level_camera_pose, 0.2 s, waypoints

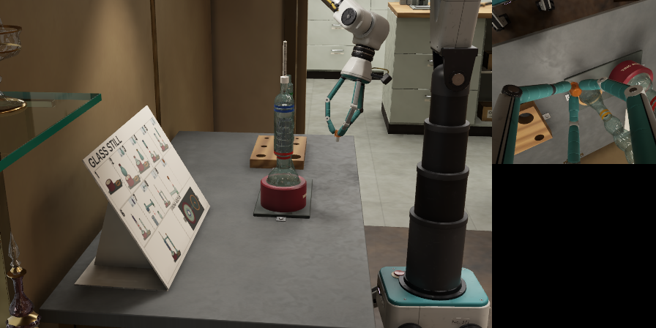R 250 499 1715, -30 93 -23, -73 -38 -57, 14, tips 0 -12 199, 13 7 199, -12 7 200. Base. Camera 648, 0 33 95, 100 1 0
R562625679470593477427462443014t500500500i500500500m500500500 B500500500

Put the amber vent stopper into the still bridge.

R556606677471593478425463445000t500506498i492496497m509495497
